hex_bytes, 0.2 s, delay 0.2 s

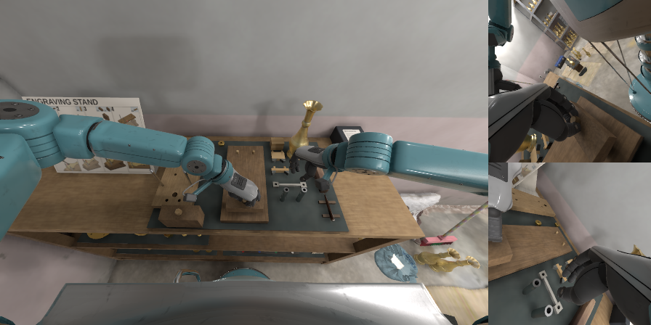R 174 427 288, 0 100 0, -41 0 91, 20, tips 15 30 125, 24 65 126, 6 64 125. L 1 474 221, 3 99 15, -96 -1 28, 9, tips 15 -34 124, 24 -59 126, 6 -57 125. Base. Head 0 52. Camera 579, 0 79 61, 100 0 0

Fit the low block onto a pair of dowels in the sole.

800800800800800800CB780080080080080080080080080080E7FF864800800800FFF800800800800800800800800800800800800800800
